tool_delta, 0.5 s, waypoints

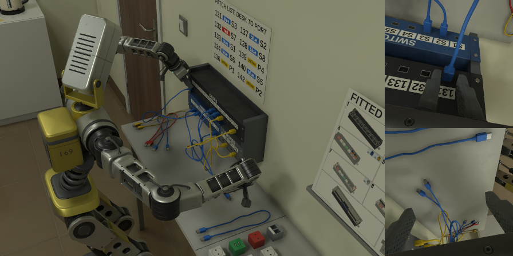R 126 1060 1130, -23 85 48, -90 0 -43, 100. L -21 949 1696, 45 86 22, -42 0 91, 23. Base. Camera 1245, 0 57 82, 100 0 0

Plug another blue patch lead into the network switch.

R500500500 L543555469494518488505 B500500500
